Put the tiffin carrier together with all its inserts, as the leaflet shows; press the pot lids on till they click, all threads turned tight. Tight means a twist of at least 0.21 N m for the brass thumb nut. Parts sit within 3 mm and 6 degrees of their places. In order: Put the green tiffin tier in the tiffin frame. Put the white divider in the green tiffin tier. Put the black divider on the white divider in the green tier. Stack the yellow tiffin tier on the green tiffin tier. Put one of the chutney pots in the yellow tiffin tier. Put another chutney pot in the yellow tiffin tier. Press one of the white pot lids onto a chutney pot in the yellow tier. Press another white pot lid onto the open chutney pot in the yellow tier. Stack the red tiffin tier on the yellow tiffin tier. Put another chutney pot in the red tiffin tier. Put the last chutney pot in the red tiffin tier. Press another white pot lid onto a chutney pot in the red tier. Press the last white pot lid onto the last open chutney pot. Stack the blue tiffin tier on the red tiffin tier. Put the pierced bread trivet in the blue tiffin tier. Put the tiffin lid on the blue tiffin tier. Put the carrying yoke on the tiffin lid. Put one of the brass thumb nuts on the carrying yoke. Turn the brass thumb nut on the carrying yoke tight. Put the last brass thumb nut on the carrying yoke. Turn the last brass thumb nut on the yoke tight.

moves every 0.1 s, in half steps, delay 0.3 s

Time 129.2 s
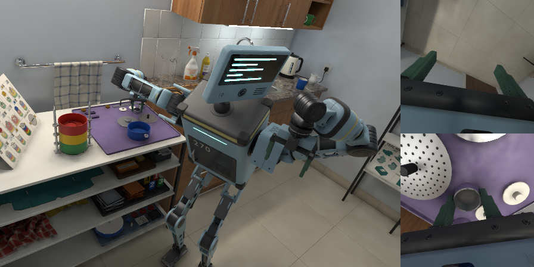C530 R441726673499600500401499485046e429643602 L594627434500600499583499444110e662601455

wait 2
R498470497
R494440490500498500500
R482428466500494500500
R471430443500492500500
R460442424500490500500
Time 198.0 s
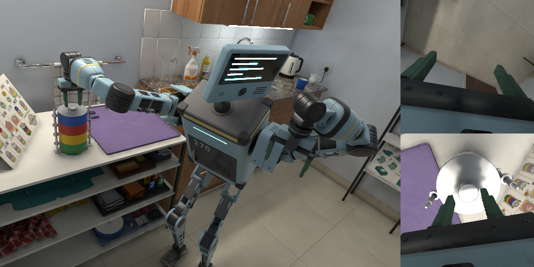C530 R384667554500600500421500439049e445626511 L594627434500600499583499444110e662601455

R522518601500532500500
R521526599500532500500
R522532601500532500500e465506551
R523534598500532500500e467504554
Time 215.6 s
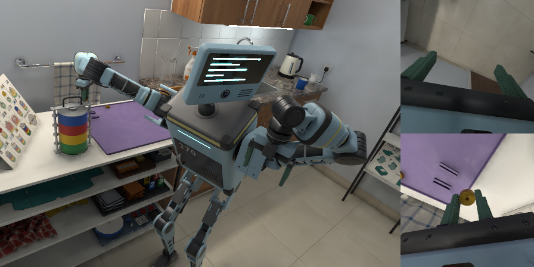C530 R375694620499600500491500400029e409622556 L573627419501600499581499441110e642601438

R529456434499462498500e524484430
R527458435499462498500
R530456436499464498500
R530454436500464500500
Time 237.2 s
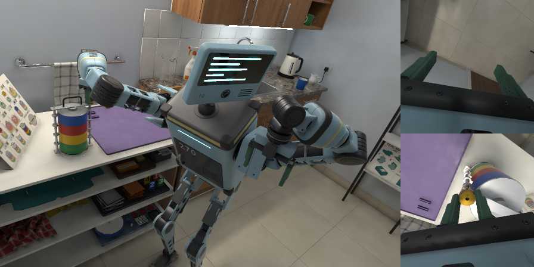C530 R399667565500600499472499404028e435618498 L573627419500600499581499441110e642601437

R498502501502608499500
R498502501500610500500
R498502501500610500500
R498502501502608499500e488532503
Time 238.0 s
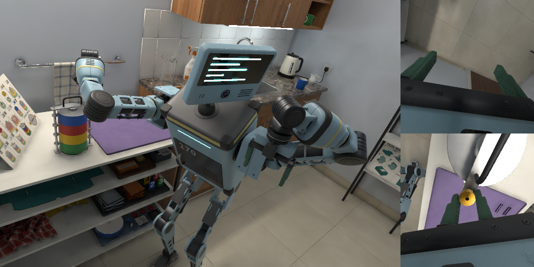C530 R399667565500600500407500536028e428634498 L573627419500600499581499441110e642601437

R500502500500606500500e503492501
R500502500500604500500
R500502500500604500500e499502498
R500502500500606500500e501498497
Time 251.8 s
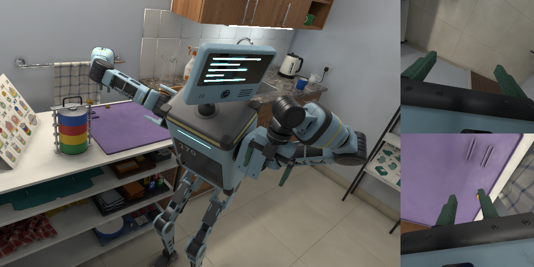C530 R395689649500600499403500526040e409628573 L573627419500600499581499441110e642601437

R499532545501462502500
R496532544501462502500
R496532544500462500500
R498532543500464500500e518538550
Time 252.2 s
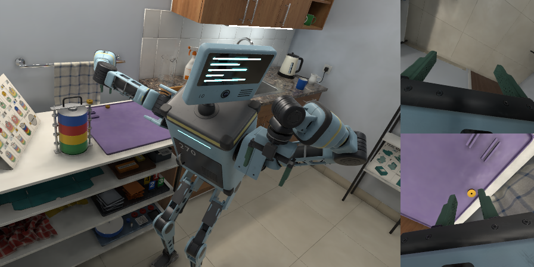C530 R394696659500600499400500497040e411634583 L573627419500600499581499441110e642601437

R498534540501466502500
R498536536501470502500
R499540522500482500500
R500540507
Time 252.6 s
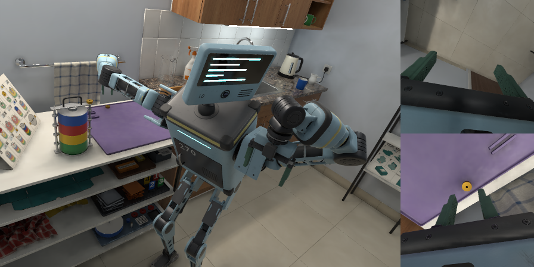C530 R394703669500600499405500470040e415641594 L573627419500600499581499441110e642601437

R497524499
R499508498
hold
hold
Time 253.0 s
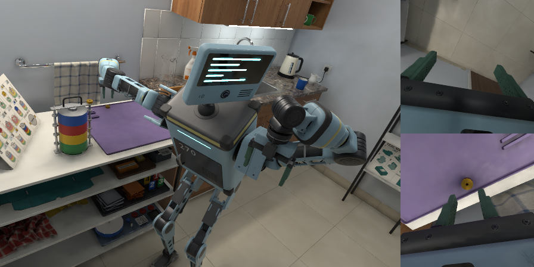C530 R394711673500600499409499459040e418646601 L573627419500600499581499441110e642601437

R500526500
R502552499
R503560501
R500554500503500501500
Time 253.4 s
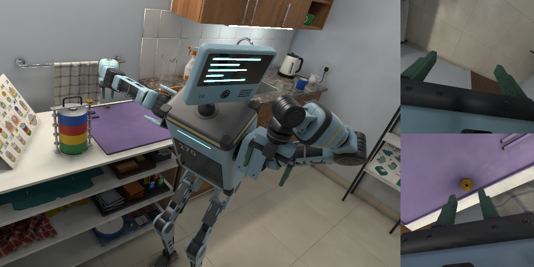C530 R394712672500600500409500459040e418646600 L573627419500600499581499441110e642601437

R500542500
R500530500
R500516500
hold
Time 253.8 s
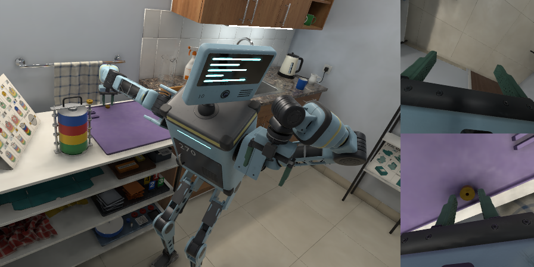C530 R394724672500600500409500459040e419649602 L573627419500600499581499441110e642601437

hold
R500500500500500500460
hold
hold
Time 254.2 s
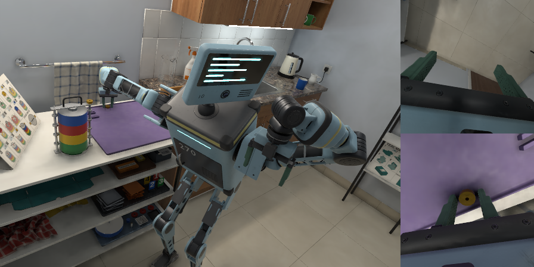C530 R394727672500600501409500459040e420650603 L573627419500600499581499441110e642601437

hold
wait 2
R501470497500498500500
R499440491500494500500
R495422473500484500500
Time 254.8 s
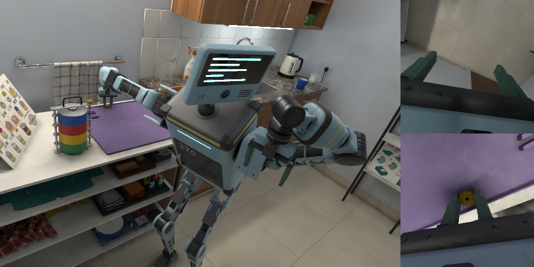C530 R394727672500600500409500459028e420650603 L573627419500600499581499441110e642601437

R492420456499474498500
R489432442499468498500
R490450436499464498500
R490460436500464500500
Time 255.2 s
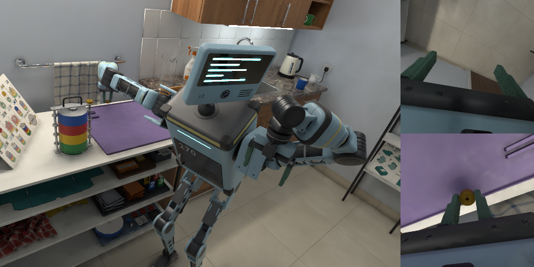C530 R393712667499600501414500449028e415643594 L573627419500600499581499441110e642601437

R487464435500464500500e486458436
R487466435499462498500e492456440
R488466437499462498500e494464443
R490464436499464498500 L500500500
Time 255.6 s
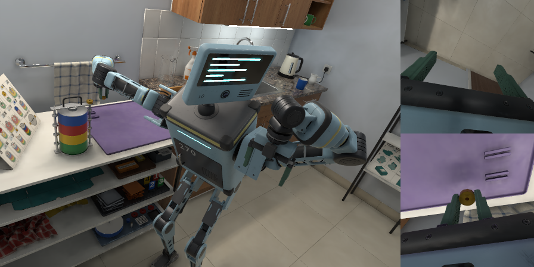C530 R390702653499600501431500428028e410633579 L573627419501600499581499441110e642601437

R490464436499464498500
R487464435500464500500
R487466435500464500500
R488464437499462498500
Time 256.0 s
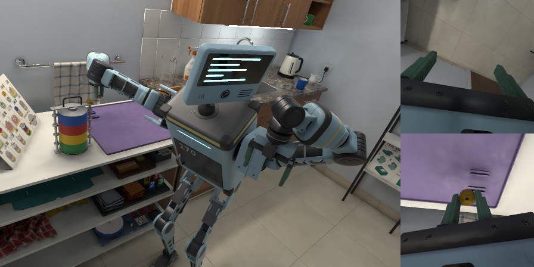C530 R388696641500600500451500413028e409628569 L573627419501600499581499441110e642601437

R488464437499462498500e512468449
R488464437500464500500
R489464434498464501500
R490464436500462500500
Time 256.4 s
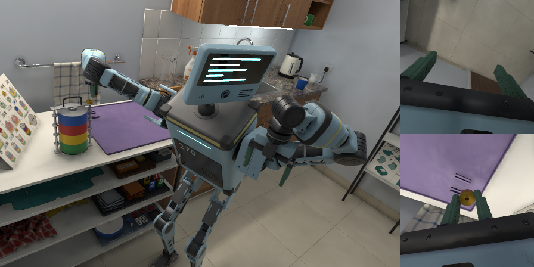C530 R385688627500600500478500403028e409622556 L573627419501600499581499441110e642601437

R487464435500462500500
R487464435499464498500
R488464437499464498500e524472458
R488466437500462500500
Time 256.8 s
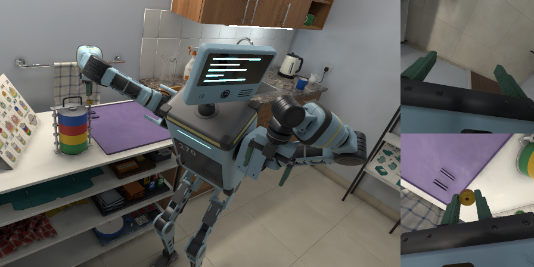C530 R382680613499600500506500400028e413615544 L573627419501600499581499441110e642601437

R488466437500462500500e522488455
R490464436499464498500e515504451
R487464435500464500500
R487464435500464500500
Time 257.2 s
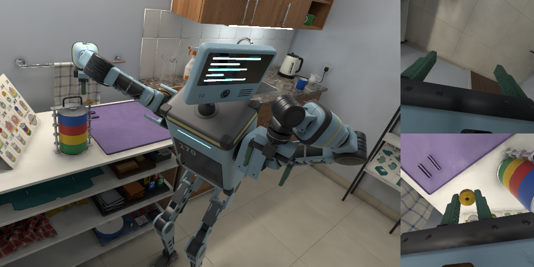C530 R380673599499600500534500406028e418610534 L573627419501600499581499441110e642601437

R488464437498464501500
R488464437498462501500
R488466437499462498500
R487466435499464498500
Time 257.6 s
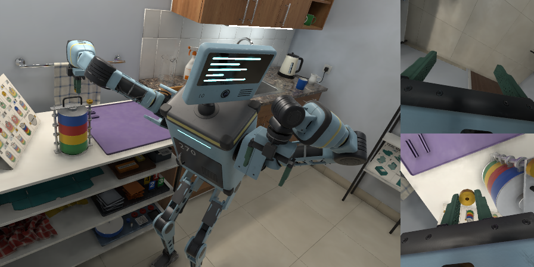C530 R377665585500600500559500419028e422609524 L573627419501600499581499441110e642601437

R487468435500464500500
R489472434500462500500e529484478
R489476434500464500500e527484482
R487482431500464500500
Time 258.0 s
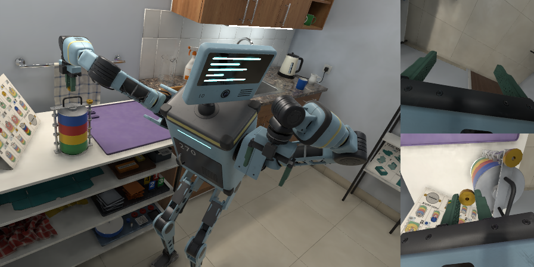C530 R374657571500600500579500439028e427606517 L573627419501600499581499441110e642601437

R487490431500462500500
R486496429498462501500
R487502431498464501500
R490518441500470500500
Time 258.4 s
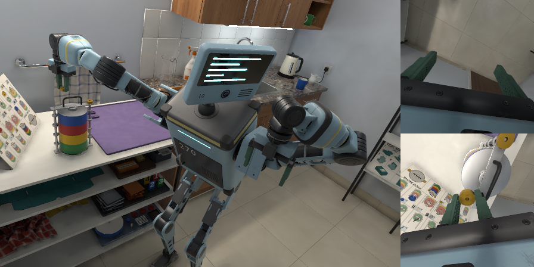C530 R371653554500600500594500467028e434603511 L573627419500600499581499441110e642601437

R491536454500478500500
R495544475500488500500e502512487
R499542494
R501524502
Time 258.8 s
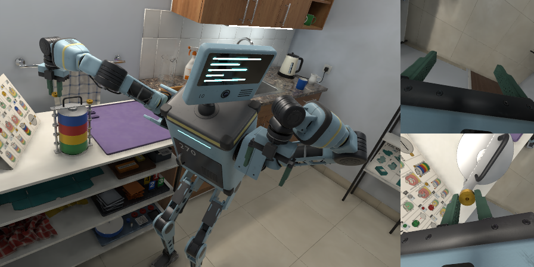C530 R368655542500600500599500488028e436605507 L573627419500600499581499441110e642601437

R500508500
hold
hold
hold
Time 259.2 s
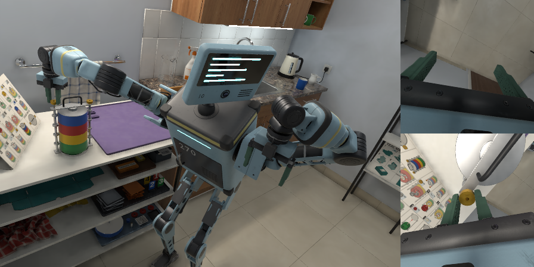C530 R368662540500600500600500491028e436607505 L573627419500600499581499441110e642601437

R500502500
R500506500
R500510500
R498510501
R498508501
R500508500
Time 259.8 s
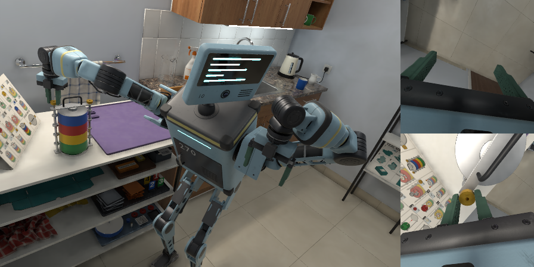C530 R368663540500600500600500491028e436608505 L573627419500600499581499441110e642601437

R500508500
R500508500
R500508500
R500508500
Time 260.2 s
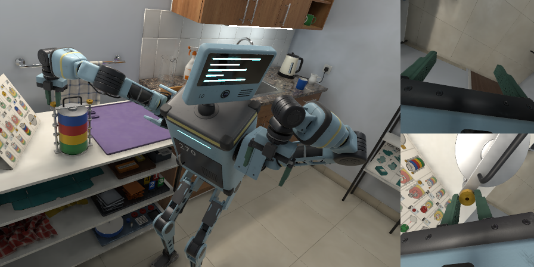C530 R368665540500600500600500491028e435609504 L573627419500600499581499441110e642601437

hold
hold
R500500500
hold
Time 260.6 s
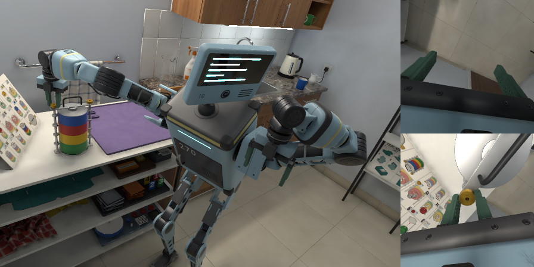C530 R368666540500600500600500491028e435609504 L573627419500600499581499441110e642601437

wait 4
R499500498498544501500
R499500498498590501500
R500500500500604500500e493526488
R500500500500606500500
R500500500500606500500e492526491
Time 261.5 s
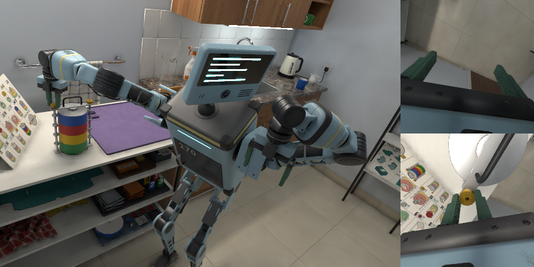C530 R368666540500600499595500468027e435610503 L573627419500600499581499441110e642601437

R500500500500606500500
R502500499500606500500e494518494
R502500499500606500500
R502500499500606500500
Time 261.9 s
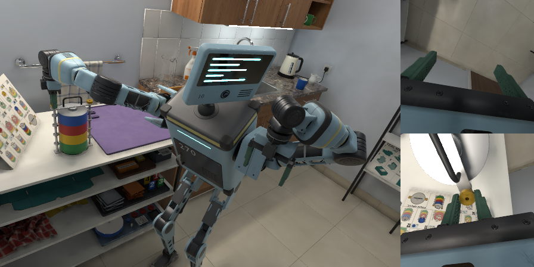C530 R368666540500600500543500410027e433616501 L573627419500600499581499441110e642601437

R501500497500606500500e492522495
R501500497500608500500
R501500497500608500500
R501500497500606500500e495514499
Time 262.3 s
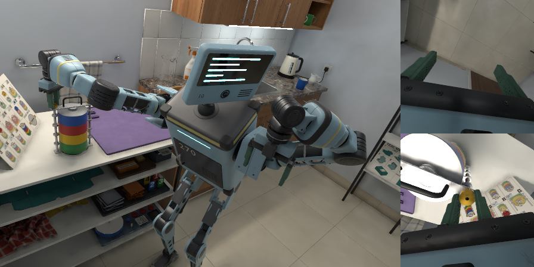C530 R368666540500600500456500410027e432622499 L573626419500600499581499441110e642601437

R501500497500606500500
R501500497500606500500
R499500498500606500500e496512500
R499500498500606500500e499494503
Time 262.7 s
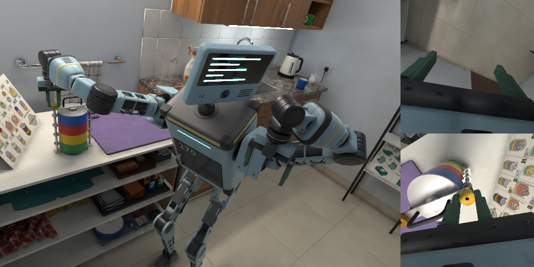C530 R368667540500600500405500470027e430627498 L573627419500600499581499441110e642601437

R499500498500606500500e503492501
R499500498500606500500
R499500498500608500500e498502501
R499500498500608500500e504486502
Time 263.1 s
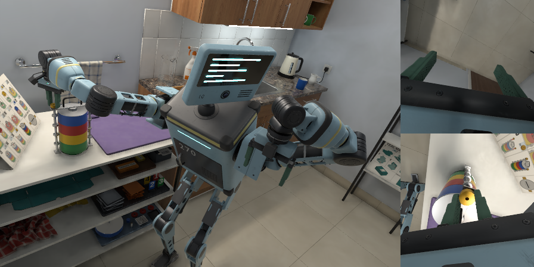C530 R368667540500600500408500539027e430628498 L573626419500600499581499441110e642601437

R499500498500606500500
R499500498500606500500e497508499
R499502498500592500510
R499502498500516500500
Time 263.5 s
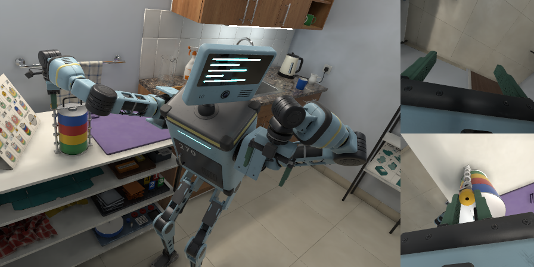C530 R368667540501600500465500593027e430627499 L573627419500600499581499441110e642601437

R500500500500434500500e504490500
R501500502500398500500
R500500500500390500500e506476503
R498500501500390500500
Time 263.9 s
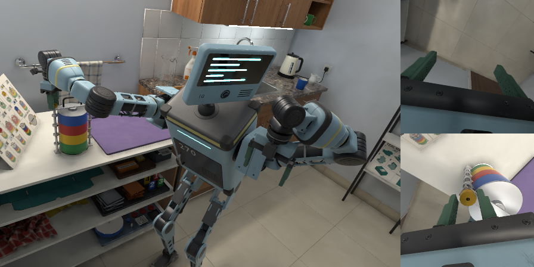C530 R368667540501600500498500600037e429629498 L573627419500600499581499441110e642601437

R500498500500390500500
R500500500500388500500e506480503
R500500500500390500500
R500500500500390500500e508476505
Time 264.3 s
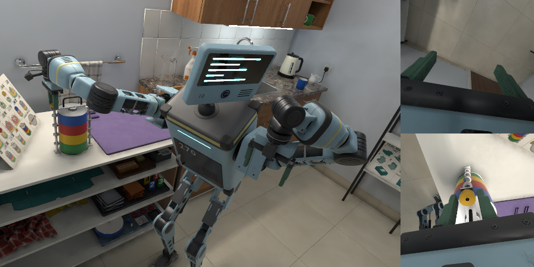C530 R368667540500600500425500566037e431625499 L573627419500600499581499441110e642601437

R500500500500390500500
R500500500500390500500e507476508
R500500500500390500500
R500500500500388500500e508474509
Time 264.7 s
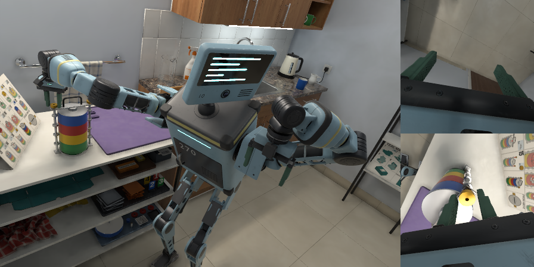C530 R368667540500600500403500478037e433619500 L573627419500600499581499441110e642601437

R500498500500390500500
R500500500500390500500e508468514
R500500500500390500500
R500500500500390500500
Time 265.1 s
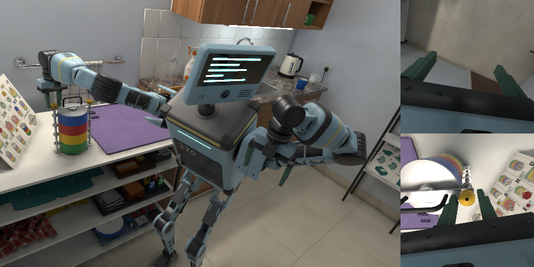C530 R368667540500600500442500418037e434615501 L573627419500600499581499441110e642601437

R500500500500388500500e507472517
R500500500500390500500
R500500500500390500500e509466523
R500500500500390500500
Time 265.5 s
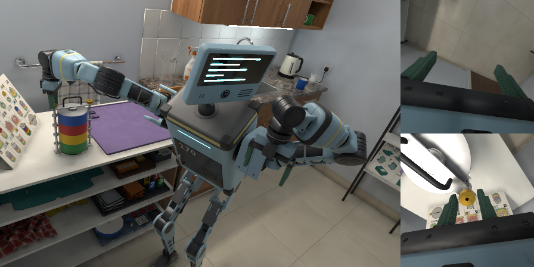C530 R368667540500600500532500405037e436607505 L573627419500600499581499441110e642601437

R500498500500390500500
R500500500500390500500e507468528
R500500500500390500500
R500500500501396502500e507470531
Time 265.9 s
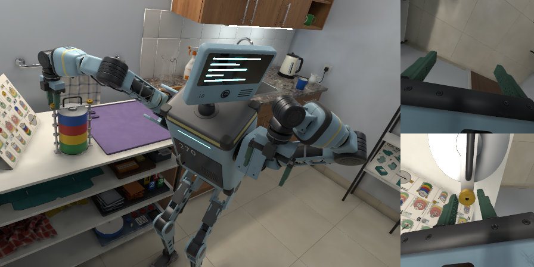C530 R368667540500600499587499451037e437602509 L573627419500600499581499441110e642601437

R500500500501404502463e503486517
R501498502500470500500e495526473
R500498500500554500500
R499500498500600500500
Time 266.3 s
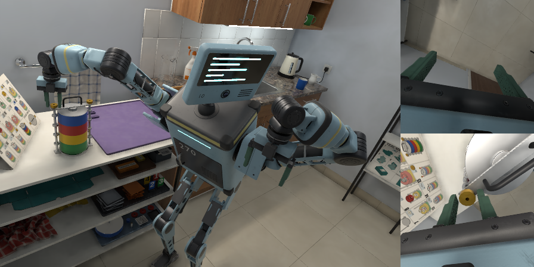C530 R368667540500600500596500529037e438595515 L573627419500600499581499441110e642601437

R500498500500612500500
R500498500500612500500
R500500500500612500500e492532479
R500498500500610500500
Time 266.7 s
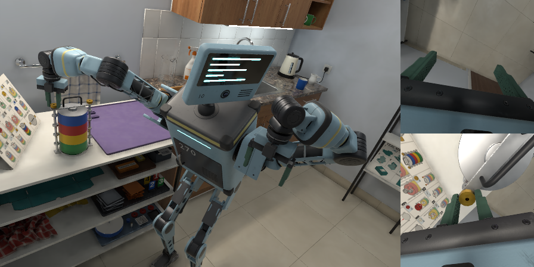C530 R368667540500600499598500479029e437604507 L573627419500600499581499441110e642601437

R500498500500612500500
R500498500500612500500e492528486
R500498500500610500500
R500500500500608500500e492526491
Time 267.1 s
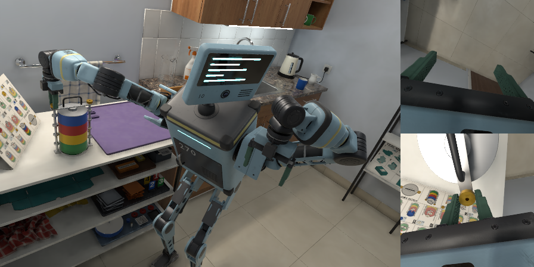C530 R368667540500600499558500419029e435610504 L573627419500600499581499441110e642601437

R500500500500610500500
R500500500500610500500e491524493
R500500500499612498500
R500500500500610500500e494516497
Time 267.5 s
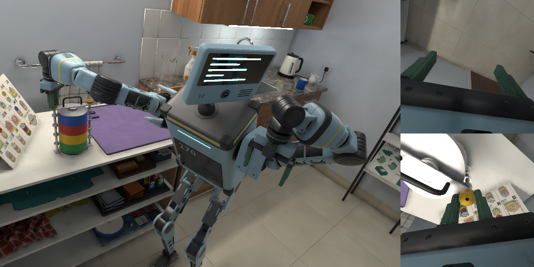C530 R368667540500600500479500402029e434616501 L573627419500600499581499441110e642601437

R500500500500610500500
R500500500500610500500
R499500498500610500500e494520497
R499500498500610500500
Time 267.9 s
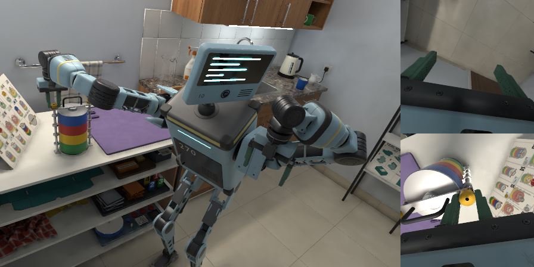C530 R368667540500600500413500450029e432621499 L573627419500600499581499441110e642601437

R500500500500610500500
R500500500500612500500e495516499
R500500500500610500500
R499500498500610500500
